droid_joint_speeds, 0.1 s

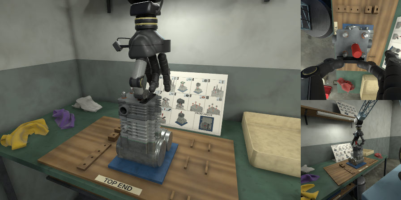R joints 42 17 31 107 -11 58 -13, 623 -171 284, 1 -2 -100, 99 10 1, 35, tips 0 -31 159, 30 105 172, 0 27 160, -30 94 177. Torso joints 457. Base. Camera 204 -407 442, 82 45 -35, 48 -88 -1

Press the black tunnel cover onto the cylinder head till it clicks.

[0.00, 0.00, 0.00, 0.00, 0.00, 0.00, 0.00, 0.76, 0.000, 0.000, 0.000, 0.000, 0.000, 0.000, 0.000, 0.000, 0.000, 0.000, 0.000, 0.000, 0.000, 0.000, 0.000, 0.00]
